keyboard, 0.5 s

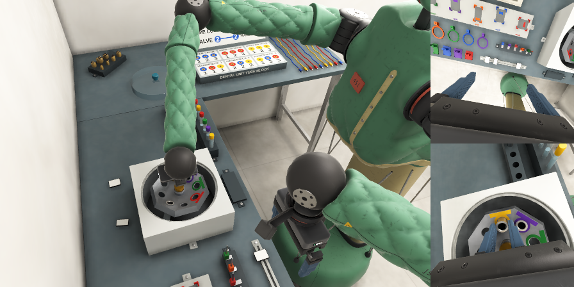R -114 823 635, -16 87 47, 95 0 32, 25. L 161 597 294, 0 100 0, -31 0 95, 110. Base. Camera 947, 1 73 69, 100 -2 0

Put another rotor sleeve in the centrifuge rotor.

R> a2 f10 w5 z15
